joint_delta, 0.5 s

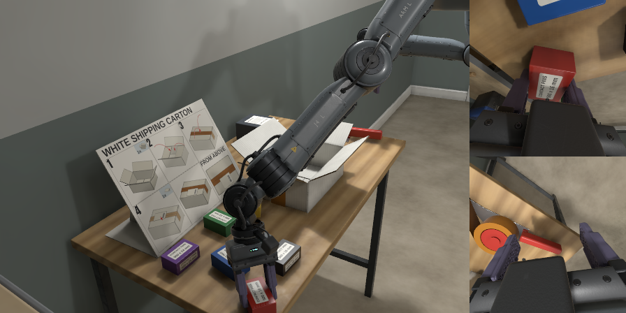R joints -17 6 -10 119 15 -101 42, 323 -223 162, 0 0 -100, -70 -71 0, 94. L joints 11 45 25 20 -24 -55 -60, 189 787 28, -27 21 -94, -62 -78 0, 52. Torso joints 601. Camera -152 1310 659, 53 -73 -44, -82 -57 -5

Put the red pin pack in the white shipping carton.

L385483512682412461646490
